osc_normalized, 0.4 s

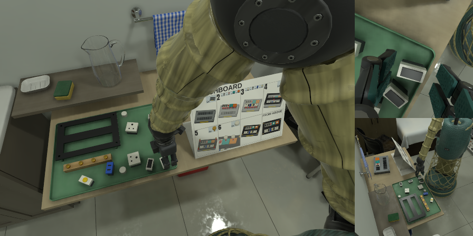R 575 -174 82, -1 0 -100, -84 55 0, 60. Base. Camera 367 64 800, 31 -47 -82, -83 -55 0

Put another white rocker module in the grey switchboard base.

[0.004, -0.003, -0.149, 0.000, 0.000, 0.000, -0.07, 0.000, 0.000, 0.000]
